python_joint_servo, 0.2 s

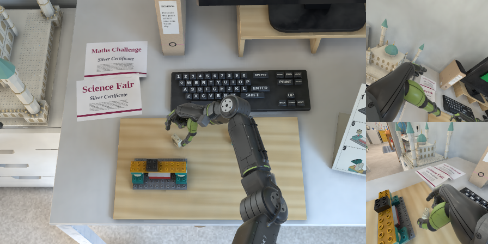R joints 50 20 -43 48 93 -69 -29, 555 -88 78, -41 44 -80, 73 69 0, 34, tips 15 13 124, 15 81 125, 6 43 74, -10 41 66, -21 39 59. L joints 11 53 19 115 76 -61 68, 498 328 391, 40 -83 -38, -89 -45 6, 96, tips 15 12 123, 21 -106 124, 4 -106 125, -13 -107 122, -28 -104 102. Torso joints 428. Base. Camera 5 -183 1395, 41 5 -91, 2 -100 -5
right.servo_j([0.868, 0.343, -0.746, 0.829, 1.620, -1.201, -0.513])
right.gripper.move(0.034)
right.move_thumb(0.015, 0.013, 0.124)
right.move_index(0.015, 0.081, 0.125)
right.move_middle(0.006, 0.043, 0.074)
right.move_ring(-0.010, 0.041, 0.066)
right.move_little(-0.021, 0.039, 0.059)
left.servo_j([0.185, 0.927, 0.338, 2.011, 1.332, -1.068, 1.179])
left.gripper.move(0.096)
left.move_thumb(0.015, 0.012, 0.123)
left.move_index(0.021, -0.106, 0.124)
left.move_middle(0.004, -0.106, 0.125)
left.move_ring(-0.013, -0.107, 0.122)
left.move_little(-0.028, -0.104, 0.102)
torso.move(0.428)
base.move(0.000, 0.000, 0.000)

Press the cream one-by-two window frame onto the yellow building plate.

right.servo_j([0.869, 0.343, -0.749, 0.832, 1.614, -1.198, -0.510])
right.move_thumb(0.015, 0.012, 0.124)
right.move_middle(0.006, 0.043, 0.073)
right.move_little(-0.022, 0.039, 0.058)
left.servo_j([0.186, 0.926, 0.337, 2.010, 1.333, -1.067, 1.178])
